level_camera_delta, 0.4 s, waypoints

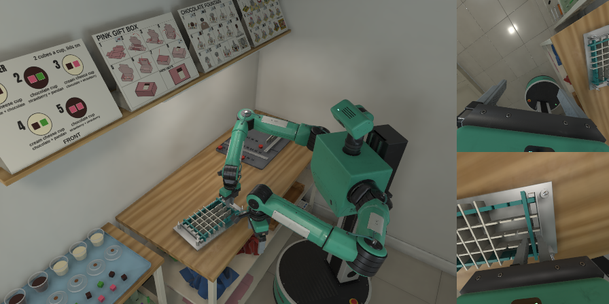R 34 1261 1274, 0 100 0, 71 0 70, 19. L 124 1010 843, 0 100 0, -25 0 97, 110. Base. Camera 1329, 1 59 81, 100 -2 0

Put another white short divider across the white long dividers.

R530464570500517500493 L501500500500500500500 B500500500
